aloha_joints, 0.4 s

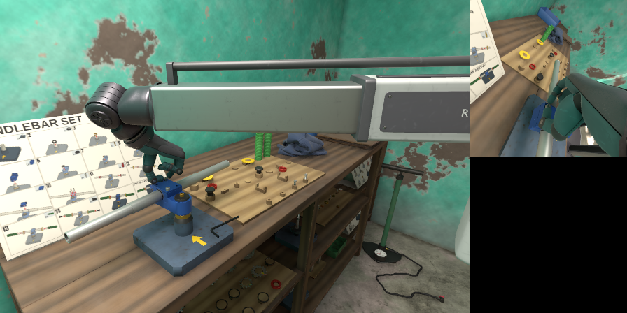R joints -48 88 317 -30 -111 124, 613 486 132, 0 0 -100, 15 -99 0, 0, tips 18 34 104, 20 58 104, 7 33 71, -8 29 65, -17 31 57. Torso joints 687. Base. Camera 16 683 433, 78 -52 -36, -55 -84 2
[-0.838, 1.528, 0.317, -0.519, -1.929, 2.171, 0.00, 0.018, 0.034, 0.104, 0.020, 0.058, 0.104, 0.007, 0.033, 0.071, -0.008, 0.029, 0.065, -0.017, 0.031, 0.057, 0.687, 0.000, 0.000, 0.000]

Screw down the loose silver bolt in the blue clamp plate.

[-0.850, 1.528, 0.297, -0.580, -1.830, 2.002, 0.00, 0.017, 0.035, 0.104, 0.019, 0.061, 0.105, 0.006, 0.035, 0.084, -0.009, 0.030, 0.071, -0.018, 0.032, 0.067, 0.687, 0.000, 0.000, 0.000]
